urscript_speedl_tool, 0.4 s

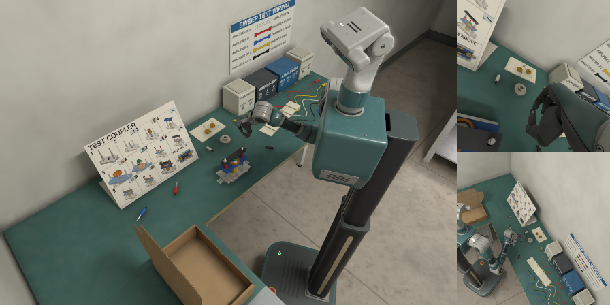R 70 986 1055, 0 100 0, -50 0 87, 3, tips 18 33 107, 18 58 108, 6 44 65, -10 42 58, -22 41 52. Base. Camera 1113, 0 72 69, 100 0 0

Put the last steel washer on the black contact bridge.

speedl(in_tool([0.059, -0.099, -0.030, -0.01, 0.00, -0.12]), a=5)
rq_move(255)
set_thumb([0.000, 0.000, 0.000])
set_index([0.000, 0.000, 0.000])
set_middle([0.000, 0.000, -0.003])
set_ring([0.000, 0.000, 0.000])
set_little([0.000, 0.000, 0.000])
set_base([0.000, 0.000, 0.000])
